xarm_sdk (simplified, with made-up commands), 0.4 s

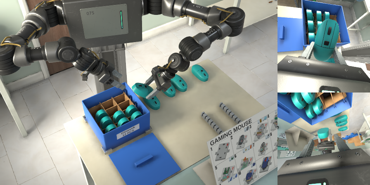R 421 25 1113, -1 68 -73, -100 -6 -4, 68. L 422 143 1025, 0 -67 -74, -99 -7 7, 60. Base. Camera 1390 -48 2078, -67 11 -73, 18 98 -2
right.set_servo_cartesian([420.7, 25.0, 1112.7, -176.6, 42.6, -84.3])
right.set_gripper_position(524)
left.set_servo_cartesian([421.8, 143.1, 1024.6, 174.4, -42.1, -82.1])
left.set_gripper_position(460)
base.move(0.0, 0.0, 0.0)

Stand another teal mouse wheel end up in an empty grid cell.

right.set_servo_cartesian([420.0, 30.9, 1110.7, -180.2, 44.7, -89.9])
left.set_servo_cartesian([419.7, 112.0, 1031.1, 179.3, -45.2, -89.3])
left.set_gripper_position(385)
